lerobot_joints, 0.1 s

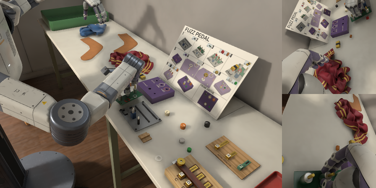R joints 69 33 -73 87 94 -63 -38, 561 -51 60, 0 0 -100, 10 100 0, 9, tips 15 35 124, 24 57 125, 6 60 125, -10 42 56, -22 42 51. L joints 65 85 -43 108 108 -77 -21, 460 380 264, 0 0 -100, -71 70 0, 96, tips 15 12 123, 21 -106 124, 4 -106 125, -13 -107 122, -28 -104 102. Torso joints 642. Base. Camera 427 -817 627, 20 78 -60, 97 -24 1
{"right_j1.pos": 68.8, "right_j2.pos": 32.5, "right_j3.pos": -73.2, "right_j4.pos": 86.6, "right_j5.pos": 93.6, "right_j6.pos": -63.3, "right_j7.pos": -38.2, "right_grip.pos": 9, "right_thumb_x.pos": 15.1, "right_thumb_y.pos": 34.6, "right_thumb_z.pos": 124.2, "right_index_x.pos": 23.6, "right_index_y.pos": 57.4, "right_index_z.pos": 125.5, "right_middle_x.pos": 6.1, "right_middle_y.pos": 59.5, "right_middle_z.pos": 125.4, "right_ring_x.pos": -10.4, "right_ring_y.pos": 42.2, "right_ring_z.pos": 56.1, "right_little_x.pos": -21.8, "right_little_y.pos": 41.6, "right_little_z.pos": 50.8, "left_j1.pos": 65.0, "left_j2.pos": 85.0, "left_j3.pos": -42.8, "left_j4.pos": 107.8, "left_j5.pos": 108.4, "left_j6.pos": -77.0, "left_j7.pos": -20.9, "left_grip.pos": 100, "left_thumb_x.pos": 15.1, "left_thumb_y.pos": 12.0, "left_thumb_z.pos": 123.1, "left_index_x.pos": 21.1, "left_index_y.pos": -105.7, "left_index_z.pos": 124.2, "left_middle_x.pos": 4.0, "left_middle_y.pos": -106.2, "left_middle_z.pos": 125.3, "left_ring_x.pos": -12.5, "left_ring_y.pos": -106.9, "left_ring_z.pos": 121.5, "left_little_x.pos": -28.1, "left_little_y.pos": -104.4, "left_little_z.pos": 102.2, "t1.pos": 642.3, "forward.pos": 0.0, "left.pos": 0.0, "turn_left.pos": 0.0}

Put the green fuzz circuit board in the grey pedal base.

{"right_j1.pos": 68.9, "right_j2.pos": 37.8, "right_j3.pos": -74.7, "right_j4.pos": 94.0, "right_j5.pos": 78.1, "right_j6.pos": -56.4, "right_j7.pos": -7.8, "right_grip.pos": 0, "right_thumb_x.pos": 17.2, "right_thumb_y.pos": 53.1, "right_thumb_z.pos": 117.5, "right_index_x.pos": 21.7, "right_index_y.pos": 48.5, "right_index_z.pos": 122.3, "right_middle_x.pos": 5.7, "right_middle_y.pos": 49.7, "right_middle_z.pos": 120.8, "right_ring_x.pos": -10.7, "right_ring_y.pos": 43.4, "right_ring_z.pos": 55.6, "right_little_x.pos": -21.1, "right_little_y.pos": 40.8, "right_little_z.pos": 51.6, "left_j1.pos": 65.0, "left_j2.pos": 85.0, "left_j3.pos": -42.8, "left_j4.pos": 107.7, "left_j5.pos": 108.3, "left_j6.pos": -77.0, "left_j7.pos": -20.9, "left_grip.pos": 100, "left_thumb_x.pos": 15.1, "left_thumb_y.pos": 12.0, "left_thumb_z.pos": 123.1, "left_index_x.pos": 21.1, "left_index_y.pos": -105.7, "left_index_z.pos": 124.2, "left_middle_x.pos": 4.0, "left_middle_y.pos": -106.2, "left_middle_z.pos": 125.3, "left_ring_x.pos": -12.5, "left_ring_y.pos": -106.9, "left_ring_z.pos": 121.6, "left_little_x.pos": -28.1, "left_little_y.pos": -104.4, "left_little_z.pos": 102.2, "t1.pos": 642.4, "forward.pos": -0.1, "left.pos": -0.1, "turn_left.pos": 0.0}
